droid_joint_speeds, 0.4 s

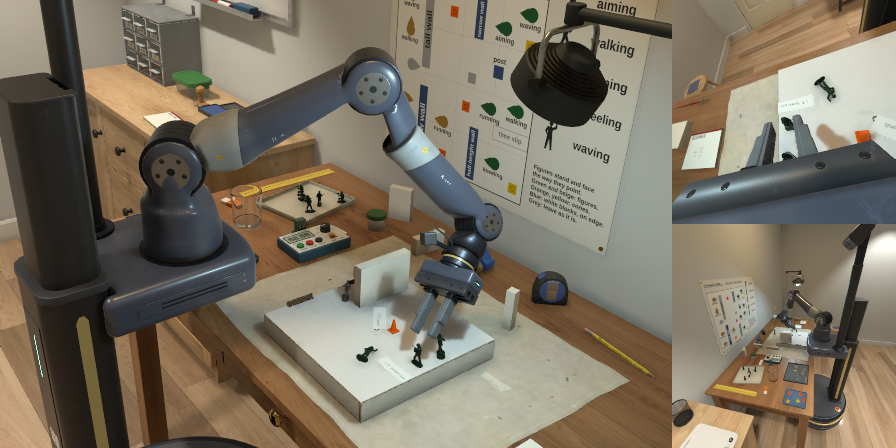R joints 36 72 65 -38 82 160, 337 -368 108, -74 -22 -63, -14 98 -17, 26. Torso joints 566. Base. Camera -451 -1126 861, 54 71 -45, 80 -60 2

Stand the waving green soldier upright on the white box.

[-0.05, -0.20, 0.26, -0.03, -0.10, -1.29, 0.76, 0.000, 0.000, 0.000, 0.000]
